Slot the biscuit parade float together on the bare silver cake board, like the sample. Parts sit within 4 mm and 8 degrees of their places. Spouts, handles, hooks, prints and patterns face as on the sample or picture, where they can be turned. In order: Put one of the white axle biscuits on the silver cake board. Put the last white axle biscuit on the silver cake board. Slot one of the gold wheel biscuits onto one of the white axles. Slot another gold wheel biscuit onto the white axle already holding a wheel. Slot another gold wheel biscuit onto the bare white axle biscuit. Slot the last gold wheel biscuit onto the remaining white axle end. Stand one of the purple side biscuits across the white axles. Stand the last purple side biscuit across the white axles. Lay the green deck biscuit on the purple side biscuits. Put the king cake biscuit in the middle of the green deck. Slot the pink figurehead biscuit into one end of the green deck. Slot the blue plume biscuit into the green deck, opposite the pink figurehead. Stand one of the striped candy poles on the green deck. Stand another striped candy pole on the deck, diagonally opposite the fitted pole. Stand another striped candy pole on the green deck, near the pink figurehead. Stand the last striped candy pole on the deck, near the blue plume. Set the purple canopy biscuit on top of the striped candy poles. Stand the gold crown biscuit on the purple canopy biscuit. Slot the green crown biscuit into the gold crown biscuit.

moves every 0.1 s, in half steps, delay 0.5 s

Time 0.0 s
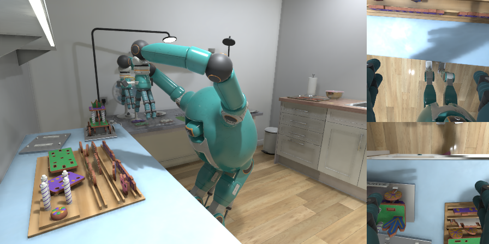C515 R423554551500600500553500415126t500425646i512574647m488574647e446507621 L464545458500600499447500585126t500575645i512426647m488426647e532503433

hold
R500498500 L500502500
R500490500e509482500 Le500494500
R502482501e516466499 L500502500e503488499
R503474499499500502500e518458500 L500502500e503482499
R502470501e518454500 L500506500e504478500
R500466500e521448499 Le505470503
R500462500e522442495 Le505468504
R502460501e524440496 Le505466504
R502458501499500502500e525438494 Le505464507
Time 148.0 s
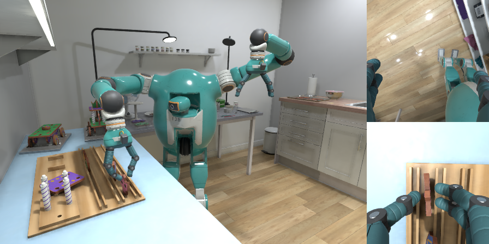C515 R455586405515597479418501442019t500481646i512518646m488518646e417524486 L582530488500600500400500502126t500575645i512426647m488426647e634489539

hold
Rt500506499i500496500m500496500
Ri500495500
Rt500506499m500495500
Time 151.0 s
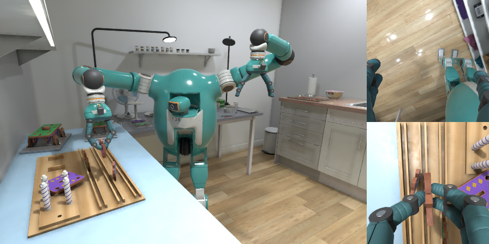C515 R429569429514597478415500447004t500490645i512511647m488511647e389512506 L582530488500600500400500502126t500575645i512426647m488426647e634489539

R419496575500506500500
R419496575
R421498574501504501500
R421498574501506501500
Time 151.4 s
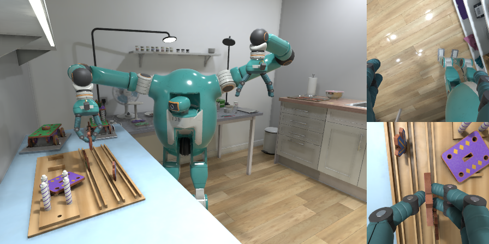C515 R412568446512597477413499450004t500490645i512511647m488511647e376509525 L582530488500600500400500502126t500575645i512426647m488426647e634489539

R421498574501506501500
R422496572500506500500
R422496575e508486576
R421498576501504501500
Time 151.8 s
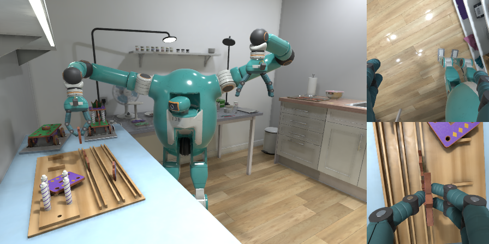C515 R394567462511596476412499453004t500490645i512511647m488511647e370505546 L582530488500600500400500502126t500575645i512426647m488426647e634489539

R422498575501506501500
R421496576501506501500
R423496576500506500500
R423498576500506500500
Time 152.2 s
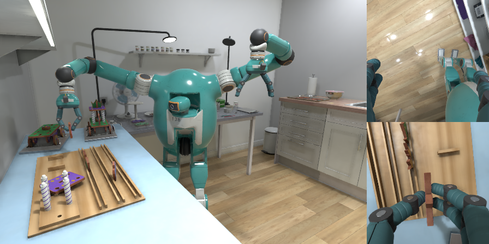C515 R377567478510596476410498457004t500490645i512511647m488511647e370500564 L582530488500600500400500502126t500575645i512426647m488426647e634489539

R423498576501504501500
R426498576501504501500e511504538
R425496578501506501500
R426496579501506501500
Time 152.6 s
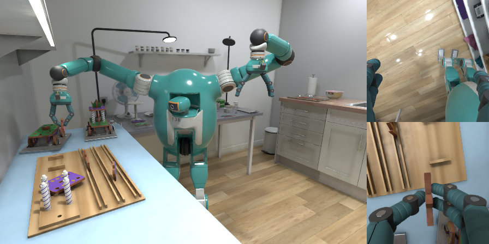C515 R359566495508597475408498461004t500490645i512511647m488511647e373497579 L582530488500600500400500502126t500575645i512426647m488426647e634489539

R428498580501506501500
R428498580
R429498579500504500500
R432502582500506500500
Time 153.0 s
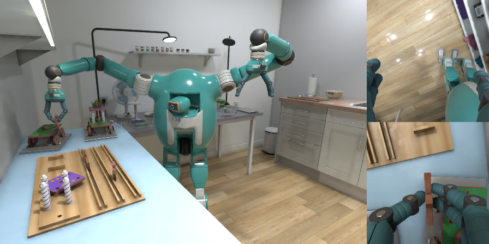C515 R343565512507597475407498464004t500490645i512511647m488511647e376497589 L582530488500600500400500502126t500575645i512426647m488426647e634489539

R436508583500506503500
R444516584500506503500
R453524577
R467526556501504501500
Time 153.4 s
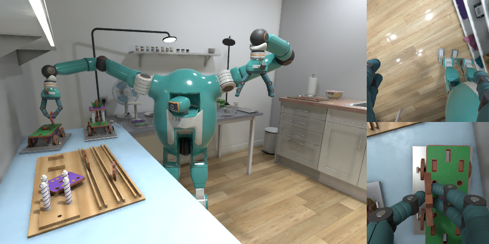C515 R326565530506597475405497468004t500490645i512511647m488511647e378497594 L582530488500600500400500502126t500575645i512426647m488426647e634489539

R481524532
R492516514
hold
hold
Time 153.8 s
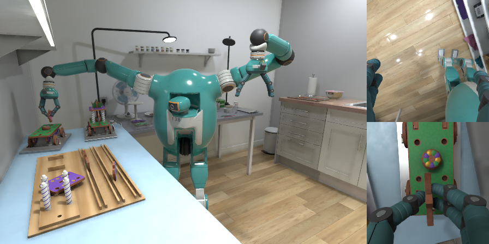C515 R313567548504596474404497472004t500490645i512511647m488511647e377500595 L582530488500600500400500502126t500575645i512426647m488426647e634489539

hold
R500504500
R500510500500502500500
R500510500
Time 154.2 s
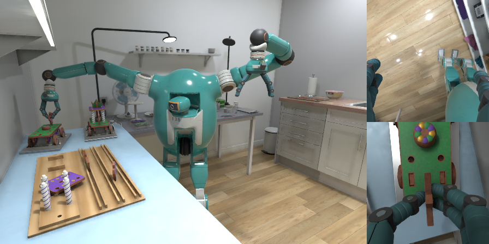C515 R309572555503597474404496473004t500490645i512511647m488511647e376503595 L582530488500600500400500502126t500575645i512426647m488426647e634489539

R500510500
R500510500
R501510499
R500508500
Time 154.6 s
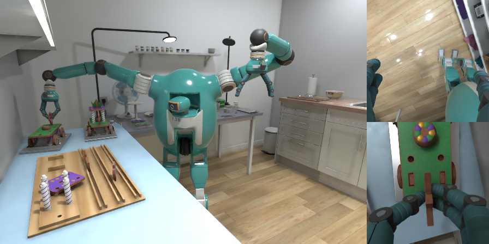C515 R309572555503597475404496474004t500490645i512511647m488511647e376503595 L582530488500600500400500502126t500575645i512426647m488426647e634489539

hold
R500500500
hold
Rt500505498i500495498m500495498
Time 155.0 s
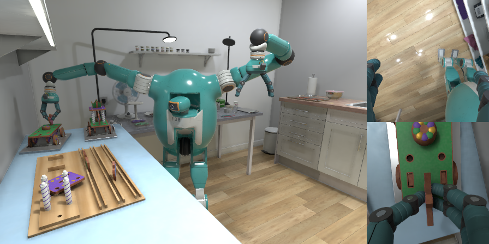C515 R309575555503597475403496474004t500490645i512511647m488511647e376504595 L582530488500600500400500502126t500575645i512426647m488426647e634489539

Rt500502499i500498499m500498499
Rt500499500i500501500m500501500
Rt500498500i500502500m500502500
Rt500497500i500504500m500504500
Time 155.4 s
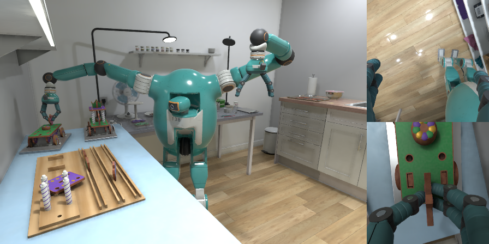C515 R309575555503597475403496474004t500490645i512511647m488511647e376504595 L582530488500600500400500502126t500575645i512426647m488426647e634489539

Rt500496500i500505500m500505500
Rt500494500i500505500m500505500
Ri500503500
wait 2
Rt500499500
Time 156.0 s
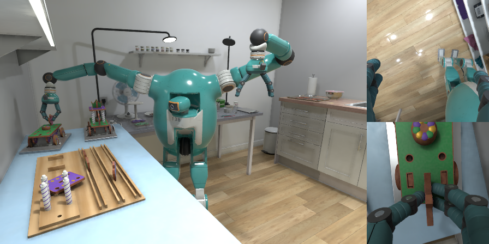C515 R309575555503597475403496474008t500488645i512513647m488513647e376504595 L582530488500600500400500502126t500575645i512426647m488426647e634489539

hold
hold
R500480500
R500460500
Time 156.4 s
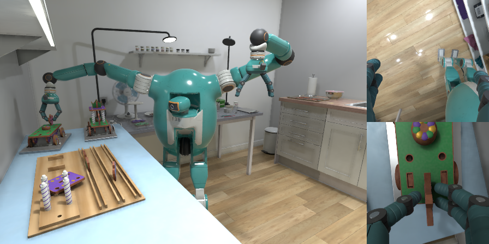C515 R309575555503597475403496474019t500482646i512517647m488518647e376504595 L582530488500600500400500502126t500575645i512426647m488426647e634489539

R500446500
R504442496
R513454471
R526470445503500500500
R543488428
R557502419503500500500
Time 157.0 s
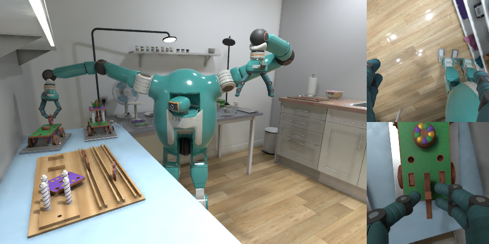C515 R309570555503597475403496474019t500481646i512517647m488518647e376503595 L582530488500600500400500502126t500575645i512426647m488426647e634489539

R567508420506500500500
R571510421
R571510421503500500500e498494490
R571510421503500500500e494498483
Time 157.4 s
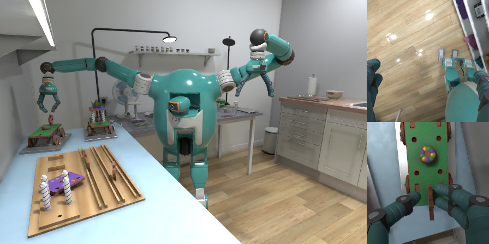C515 R313561547503597476403496474019t500481646i512517647m488518647e378499595 L582530488500600500400500502126t500575645i512426647m488426647e634489539

R572510422503500500500
R575510425503500500500
R575508428503502500500
R575508428504502498500
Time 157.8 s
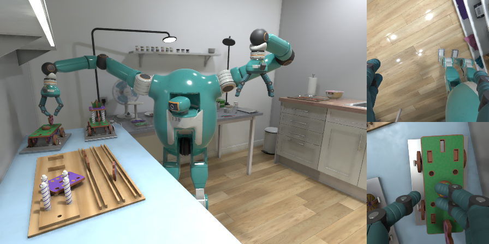C515 R328562529502598479403497474019t500481646i512517647m488518647e379495594 L582530488500600500400500502126t500575645i512426647m488426647e634489539

R577510427504500498500
R575510428504500501500
R575510428504500501500
R578510428503500500500
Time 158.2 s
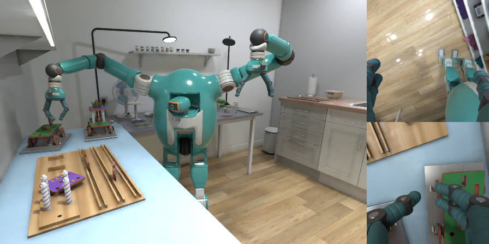C515 R344565512502598482403497474019t500481646i512517647m488518647e377494589 L582530488500600500400500502126t500575645i512426647m488426647e634489539

R578510431503500500500
R577510432503500500500
R578510431504502498500
R580508429504502498500
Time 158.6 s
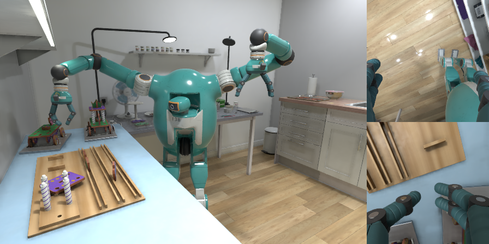C515 R361567497501599486403498475019t500481646i512517647m488518647e374495579 L582530488500600500400500502126t500575645i512426647m488426647e634489539

R578508431503500500500
R578510431504500501500e508530403
R580510432504500501500
R581508431503500500500
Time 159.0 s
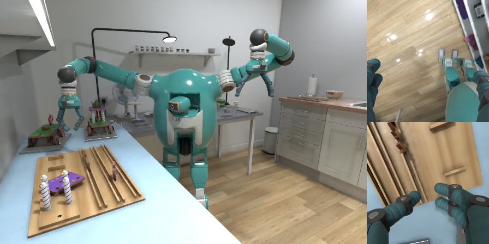C515 R379569481501599489403499475019t500481646i512517647m488518647e370500563 L582530488500600500400500502126t500575645i512426647m488426647e634489539

R580510432503500500500
R580510432503500500500
R580510432504500501500
R578510431504500501500
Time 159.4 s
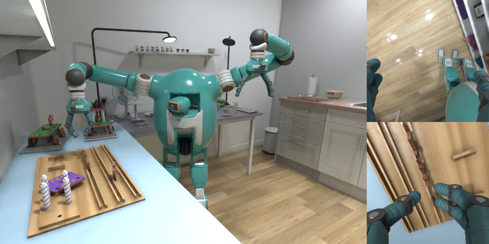C515 R398571464501600493403499475019t500481646i512517647m488518647e371509538 L582530488500600500400500502126t500575645i512426647m488426647e634489539

R580510432503500500500
R578510434503500500500e569510423
R573512437503500500500
R566514441503500500500
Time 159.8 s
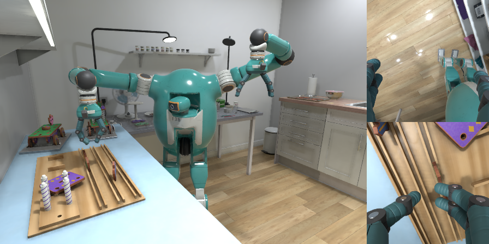C515 R414573451501600496403500475019t500481646i512517647m488518647e377513522 L582530488500600500400500502126t500575645i512426647m488426647e634489539

R545516457
R529518475
R512514490500500500500
hold
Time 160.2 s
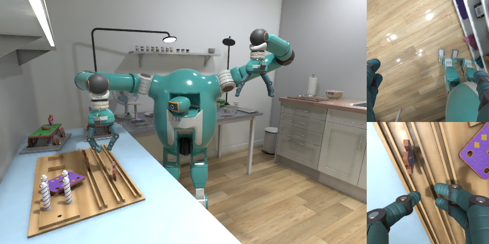C515 R431575436501600499403501475019t500481646i512517647m488518647e391518503 L582530488500600500400500502126t500575645i512426647m488426647e634489539

hold
hold
R499516499499502501500
R499532499
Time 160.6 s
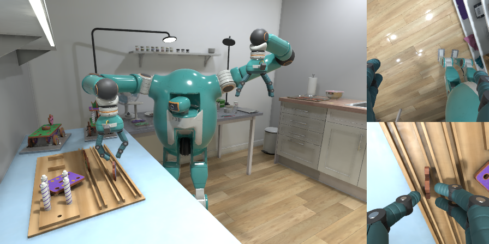C515 R440579428501600501403501475019t500481646i512517647m488518647e403520493 L582530488500600500400500502126t500575645i512426647m488426647e634489539

R500542500
R501542499
R500540500
R500534500
R500520500
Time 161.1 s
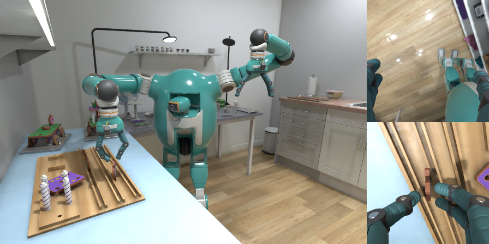C515 R440580428500600500403500476019t500481646i512517647m488518647e404521493 L582530488500600500400500502126t500575645i512426647m488426647e634489539

R500506500
hold
hold
Rt500504500i500495500m500495500
